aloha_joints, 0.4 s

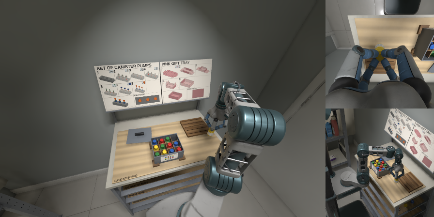R joints 52 -24 -5 109 1 75 -75, 426 -278 196, 0 -1 -100, 70 71 0, 16, tips 0 -17 155, 18 0 156, 0 18 155, -17 0 155. Torso joints 577. Base. Camera 25 143 704, 78 -18 -60, -22 -97 0
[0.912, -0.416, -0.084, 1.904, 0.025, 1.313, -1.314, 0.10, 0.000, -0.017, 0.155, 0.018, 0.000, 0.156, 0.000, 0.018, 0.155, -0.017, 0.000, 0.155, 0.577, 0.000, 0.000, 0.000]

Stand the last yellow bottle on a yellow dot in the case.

[0.727, -0.470, -0.177, 2.011, 0.002, 1.310, -1.053, 0.01, 0.000, 0.007, 0.140, -0.020, 0.000, 0.127, 0.000, -0.019, 0.127, 0.020, 0.000, 0.127, 0.577, 0.000, 0.000, 0.000]
